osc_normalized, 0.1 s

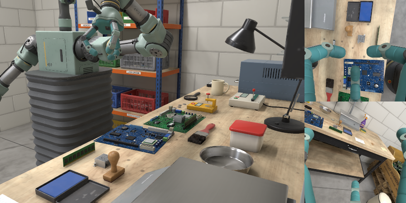R 429 -119 271, 20 98 -7, 98 -20 -1, 142, tips 0 -82 147, 71 41 147, -71 41 147. L 390 572 317, 45 21 -87, 54 -84 7, 38, tips 0 29 133, 23 -13 133, -22 -13 133. Camera 973 1078 383, -83 -49 -25, -51 86 1

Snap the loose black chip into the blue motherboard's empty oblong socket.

[0.000, 0.000, 0.000, 0.000, 0.000, 0.000, -1.00, 0.000, 0.000, 0.000, 0.000, 0.000, 0.000, 0.000, 0.000, 0.000, 0.000, 0.051, -0.051, -0.006, 0.030, 0.108, 0.56, 0.000, 0.000, 0.000, -0.033, 0.018, -0.016, 0.027, 0.017, -0.019]
